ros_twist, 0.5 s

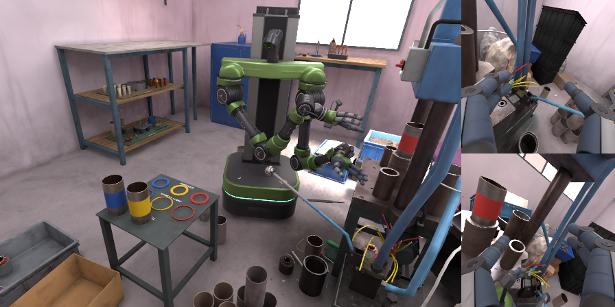R 472 354 756, 58 81 -3, 67 -46 59, 93, tips 0 -56 146, 12 54 147, -12 55 147. L 572 344 565, 98 18 -12, 20 -94 27, 86, tips 0 52 146, 12 -51 147, -12 -51 147. Base. Camera 1541 -83 1119, -89 -7 -45, -10 99 4

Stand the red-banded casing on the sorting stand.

right_twist: {linear: {x: -0.077, y: 0.242, z: -0.005}, angular: {x: 0.20, y: 0.90, z: 0.31}}
right_gripper: {position: 0.094}
right_thumb: {thumb_x: 0.000, thumb_y: 0.000, thumb_z: 0.000}
right_index: {index_x: 0.000, index_y: 0.000, index_z: 0.000}
right_middle: {middle_x: 0.000, middle_y: 0.000, middle_z: 0.000}
left_twist: {linear: {x: 0.000, y: 0.000, z: 0.000}, angular: {x: 0.00, y: 0.00, z: 0.00}}
left_gripper: {position: 0.086}
left_thumb: {thumb_x: 0.000, thumb_y: 0.000, thumb_z: 0.000}
left_index: {index_x: 0.000, index_y: 0.000, index_z: 0.000}
left_middle: {middle_x: 0.000, middle_y: 0.000, middle_z: 0.000}
cmd_vel: {linear: {x: 0.000, y: 0.000}, angular: {z: 0.000}}
